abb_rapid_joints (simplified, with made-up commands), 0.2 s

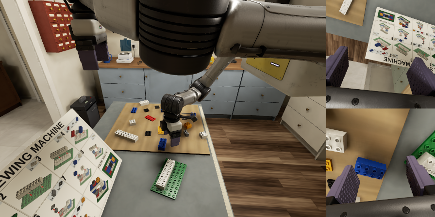R joints 24 14 -54 105 29 -106 41, 384 -36 76, 0 0 -100, -31 95 0, 76. L joints 93 14 -78 70 88 -103 56, 614 49 442, 0 0 -100, 0 100 0, 94. Torso joints 480. Base. Camera 437 516 549, -3 -86 -50, -100 3 0
T_ROB_R: MoveAbsJ [23.9,14.5,-54.4,104.6,28.7,-105.5,41.0], v10, fine, tool0;
T_ROB_R: g_MoveTo 75.6;
T_ROB_L: MoveAbsJ [92.8,13.8,-77.6,69.7,88.0,-103.2,55.9], v10, fine, tool0;
T_ROB_L: g_MoveTo 94.0;
Set_torso [479.5];
Set_base [0.0,0.0,0.0];

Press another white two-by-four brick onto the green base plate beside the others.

T_ROB_R: MoveAbsJ [20.3,17.6,-50.7,108.4,27.6,-106.5,47.1], v200, fine, tool0;
